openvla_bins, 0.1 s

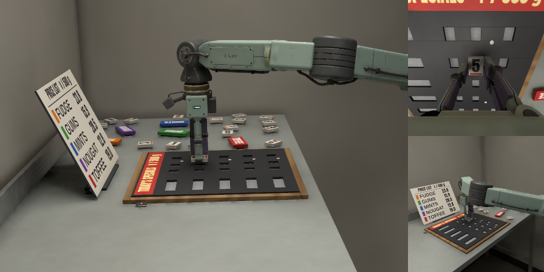R -13 38 1715, 4 97 23, 2 -23 97, 31. Base. Camera 485, -4 -97 -23

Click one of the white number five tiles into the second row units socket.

128 131 129 128 128 128 49 128 128 128
